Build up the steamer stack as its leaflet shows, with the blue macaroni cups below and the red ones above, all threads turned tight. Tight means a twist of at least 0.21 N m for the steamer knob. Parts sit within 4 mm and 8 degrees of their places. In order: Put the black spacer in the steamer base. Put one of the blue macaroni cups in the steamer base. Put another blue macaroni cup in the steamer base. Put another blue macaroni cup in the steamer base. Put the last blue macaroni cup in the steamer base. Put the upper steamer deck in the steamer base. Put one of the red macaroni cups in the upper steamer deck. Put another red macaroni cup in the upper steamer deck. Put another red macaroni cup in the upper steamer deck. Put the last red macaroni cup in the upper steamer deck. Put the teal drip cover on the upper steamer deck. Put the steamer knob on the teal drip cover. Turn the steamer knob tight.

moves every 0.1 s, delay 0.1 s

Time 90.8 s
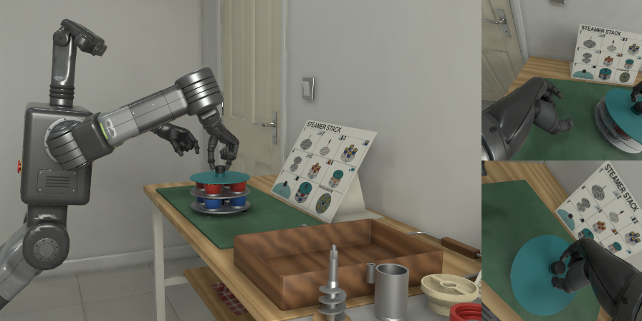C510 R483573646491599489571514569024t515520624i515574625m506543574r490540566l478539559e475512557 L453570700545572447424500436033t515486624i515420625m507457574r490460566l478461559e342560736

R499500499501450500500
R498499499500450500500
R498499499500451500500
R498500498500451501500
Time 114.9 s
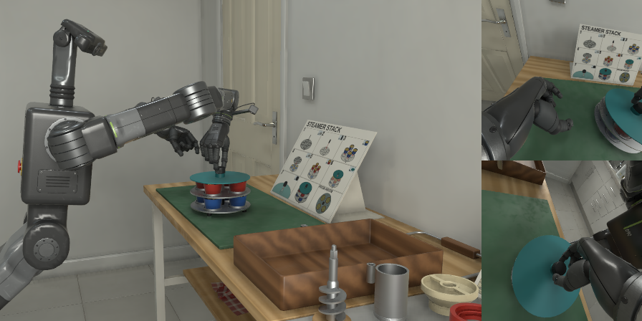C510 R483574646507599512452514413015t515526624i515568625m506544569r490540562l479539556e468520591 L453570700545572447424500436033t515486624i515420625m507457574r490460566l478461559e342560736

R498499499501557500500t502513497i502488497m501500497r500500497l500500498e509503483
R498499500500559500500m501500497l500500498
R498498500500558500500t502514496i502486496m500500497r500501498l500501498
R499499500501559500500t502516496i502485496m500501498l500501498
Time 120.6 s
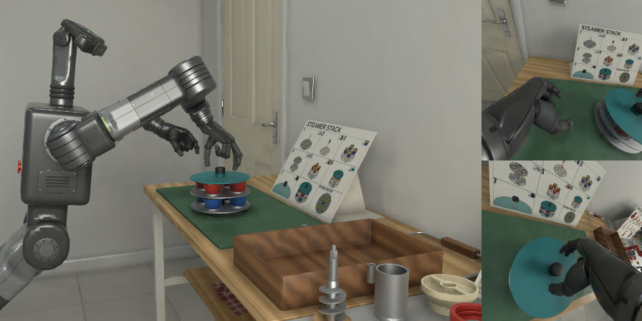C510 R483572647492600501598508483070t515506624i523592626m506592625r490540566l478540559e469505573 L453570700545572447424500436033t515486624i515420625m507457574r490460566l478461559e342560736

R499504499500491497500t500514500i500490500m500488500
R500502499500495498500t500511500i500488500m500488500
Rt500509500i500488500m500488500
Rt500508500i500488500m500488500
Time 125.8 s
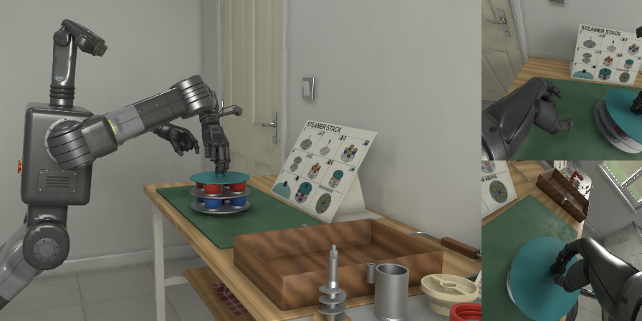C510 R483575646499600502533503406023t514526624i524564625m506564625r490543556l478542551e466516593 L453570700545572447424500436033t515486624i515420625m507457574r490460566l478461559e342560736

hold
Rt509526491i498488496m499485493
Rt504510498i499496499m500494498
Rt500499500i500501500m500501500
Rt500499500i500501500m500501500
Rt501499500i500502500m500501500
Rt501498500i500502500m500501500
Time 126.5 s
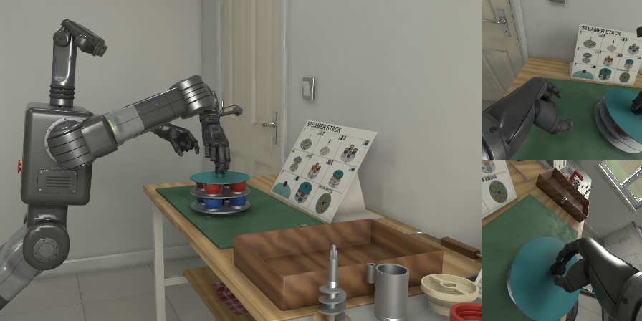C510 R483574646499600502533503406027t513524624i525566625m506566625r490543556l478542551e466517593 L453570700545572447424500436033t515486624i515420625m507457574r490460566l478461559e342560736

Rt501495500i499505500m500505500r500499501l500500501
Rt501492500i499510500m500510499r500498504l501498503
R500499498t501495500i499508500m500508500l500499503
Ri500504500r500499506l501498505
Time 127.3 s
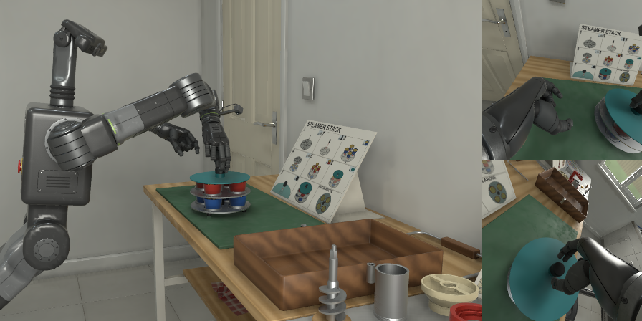C510 R483573646498600502532503405044t515517624i524576625m506576625r490541563l478540557e466515593 L453570700545572447424500436033t515486624i515420625m507457574r490460566l478461559e342560736

R495471473r500500502l501500501e496468477
R494473462r500500502l500500501e491458468
R492480455l500500501e487456465
R491488452e485461464
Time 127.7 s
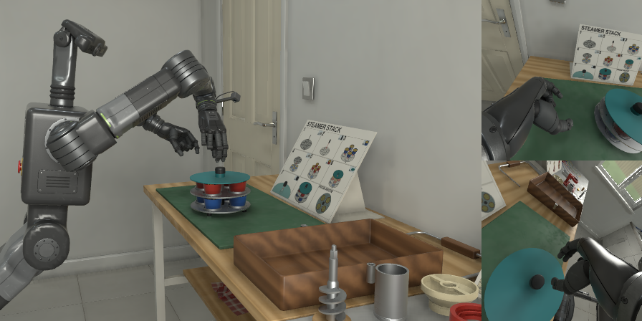C510 R481562634499600503532503405044t515517624i524576625m506576625r490541566l479539559e463502583 L453570700545572447424500436033t515486624i515420625m507457574r490460566l478461559e342560736

R491492452e489471461
R492495457e495483463
R493498464e495488470
R495499474e492489481
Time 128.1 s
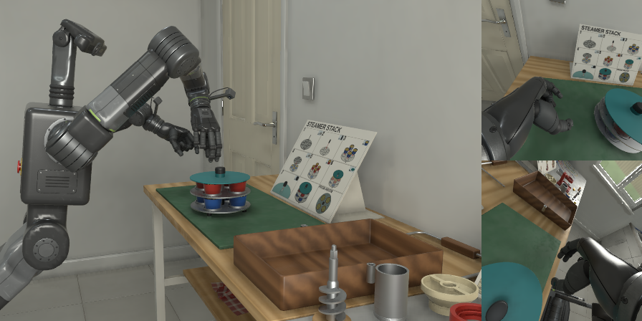C510 R477560615499600503532503405044t515517624i524576625m506576625r490541566l479539560e459489565 L453570700545572447424500436033t515486624i515420625m507457574r490460566l478461559e342560736

R497499485e492491491
R498499492e495495497
hold
hold
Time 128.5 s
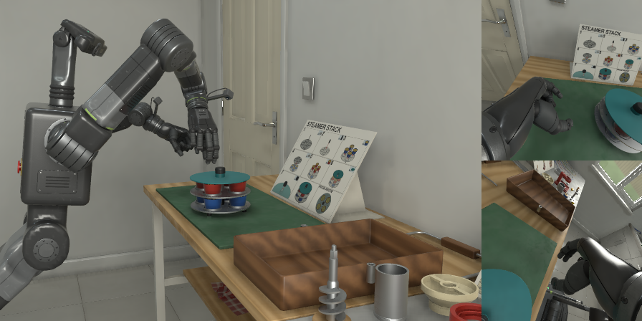C510 R476560609499600503532503405044t515517624i524576625m506576625r490541566l479539560e456485560 L453570700545572447424500436033t515486624i515420625m507457574r490460566l478461559e341560736

hold
hold
hold
hold
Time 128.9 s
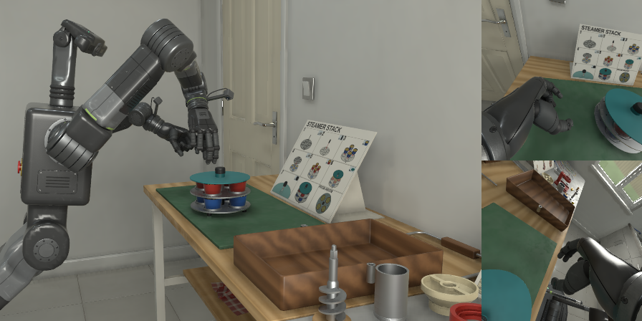C510 R476560609498600502532503405044t515517624i524576625m506576625r490541566l479539560e456485560 L453570700545572447424500436033t515486624i515420625m507457574r490460566l478461559e342560736

hold
hold
hold
hold
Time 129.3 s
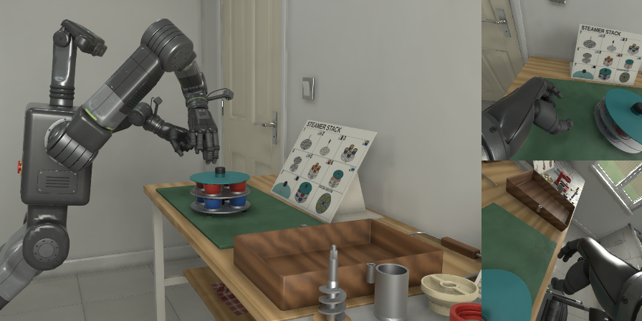C510 R476560609498600502532503405044t515517624i524576625m506576625r490541566l479539560e456485560 L453570700545572447424500436033t515486624i515420625m507457574r490460566l478461559e342560736

done
